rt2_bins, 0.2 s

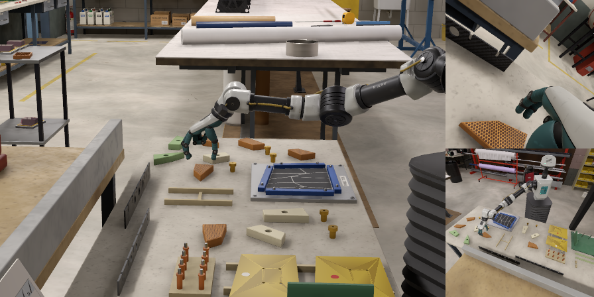R 450 -748 843, 0 1 -100, 78 -62 -1, 64, tips 15 7 124, 23 86 125, 6 87 125, -10 40 66, -21 39 59. Base. Camera 1398 1230 1473, -44 -86 -27, -89 46 1

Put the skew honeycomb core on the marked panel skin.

0 127 129 111 128 128 128 83 128 128 128 128 128 128 128 128 128 128 128 128 128 128 128 128 128 128
